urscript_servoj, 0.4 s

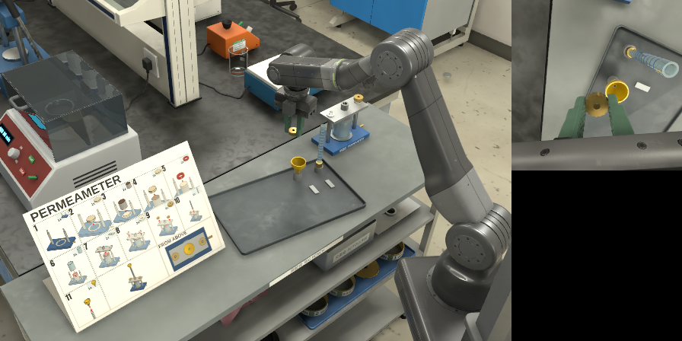R joints -43 46 63 0 71 -100, 543 360 155, 0 0 -100, -61 -79 0, 27. Torso joints 478. Base. Camera -778 572 1140, 76 -6 -65, -7 -100 1
servoj([-0.7458, 0.7984, 1.1026, 0.0039, 1.2405, -1.7390])
rq_move(192)
set_torso([0.478])
set_base([0.000, 0.000, 0.0000])

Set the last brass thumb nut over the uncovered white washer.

servoj([-0.6231, 0.7902, 1.0374, 0.0012, 1.3098, -2.1520])
rq_move(215)
set_base([0.000, 0.000, -0.0002])
